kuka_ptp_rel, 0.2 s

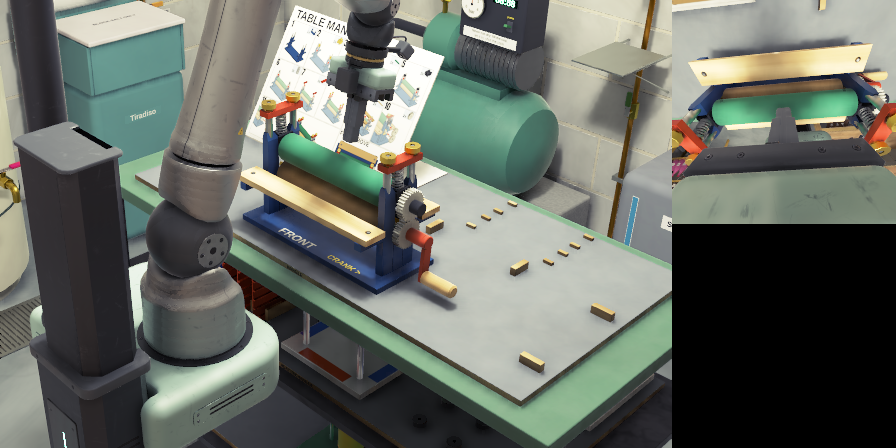R joints 2 15 17 105 -1 72 15, 447 96 209, -21 0 -98, 0 -100 0, 0. Torso joints 526. Base. Camera -645 -963 904, 62 61 -50, 71 -70 2

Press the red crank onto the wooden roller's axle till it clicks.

PTP_REL {A1 -0.21, A2 -2.15, A3 0.27, A4 4.55, A5 0.67, A6 -2.52, A7 0.30}
